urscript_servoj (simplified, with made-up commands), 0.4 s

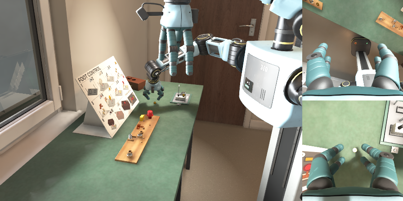R joints 91 84 -112 99 -121 86 35, 379 -571 56, -12 -50 -85, -97 24 0, 40, tips 19 -28 131, 19 28 131, -19 27 131, -19 -28 131. L joints 149 25 -127 71 -40 104 -56, 468 186 452, 0 0 -100, 0 -100 0, 112, tips 19 66 131, 19 -66 131, -19 -66 131, -19 66 131. Torso joints 576. Base. Camera 629 797 617, -16 -91 -39, -99 16 2
right: servoj([1.5837, 1.4730, -1.9483, 1.7291, -2.1032, 1.5042, 0.6099])
right: rq_move(163)
right: set_thumb([0.019, -0.028, 0.131])
right: set_index([0.019, 0.028, 0.131])
right: set_middle([-0.019, 0.027, 0.131])
right: set_ring([-0.019, -0.028, 0.131])
left: servoj([2.6081, 0.4425, -2.2152, 1.2311, -0.7060, 1.8224, -0.9817])
left: rq_move(0)
left: set_thumb([0.019, 0.066, 0.131])
left: set_index([0.019, -0.066, 0.131])
left: set_middle([-0.019, -0.066, 0.131])
left: set_ring([-0.019, 0.066, 0.131])
set_torso([0.576])
set_base([0.000, 0.000, 0.0000])

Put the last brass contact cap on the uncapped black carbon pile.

right: servoj([1.5919, 1.5414, -1.8716, 1.5327, -1.6949, 1.3640, 0.5151])
right: set_middle([-0.019, 0.028, 0.131])
set_base([0.000, 0.000, -0.0002])
